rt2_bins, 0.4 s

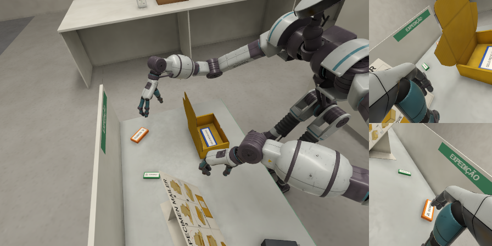R 868 -222 142, 0 0 -100, 78 62 0, 119, tips 21 -14 152, 30 128 154, 6 130 154. L 660 290 138, 0 1 -100, -87 50 0, 50, tips 21 -23 153, 30 -93 155, 5 -93 154. Base. Camera 849 712 904, -12 -69 -71, -97 25 -8

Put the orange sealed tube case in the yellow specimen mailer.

0 178 157 123 128 128 138 0 128 128 128 128 128 128 128 128 128 128 128 128 128 128 128 149 128 128 128 128 128 128 128 128 128 128 128 128
